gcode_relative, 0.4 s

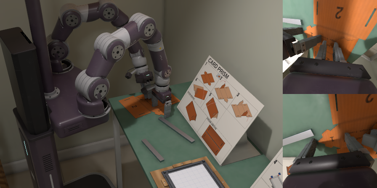R 423 -130 13, 0 1 -100, 0 100 1, 93. L 424 -21 29, 1 -48 -88, -1 88 -48, 24. Base. Camera -374 -1266 1058, 43 70 -57, 85 -52 -1

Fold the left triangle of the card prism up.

T1 G91 G1 X0.0 Y0.0 Z0.0 A0.0 B0.0 C0.0 S94.0
T2 G91 G1 X-0.9 Y12.9 Z28.4 A10.5 B0.5 C-0.4 S24.8
